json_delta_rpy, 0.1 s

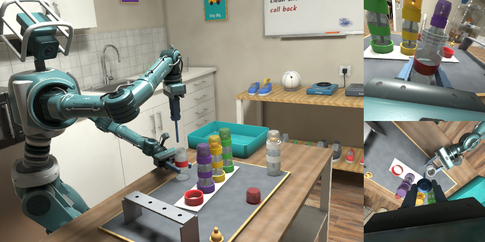R 448 -327 1087, 0 -1 -100, 10 99 -1, 37. L 469 -307 860, 32 -93 -19, -94 -33 1, 51. Base. Camera -1 -1432 1421, 38 88 -29, 91 -41 -8

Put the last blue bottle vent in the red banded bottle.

{"right": {"position": {"x": 3.5, "y": 7.0, "z": -7.6}, "rotation": {"roll": 0.0, "pitch": 0.0, "yaw": 2.3}, "grip": 0.31}, "left": {"grip": 0.42}}
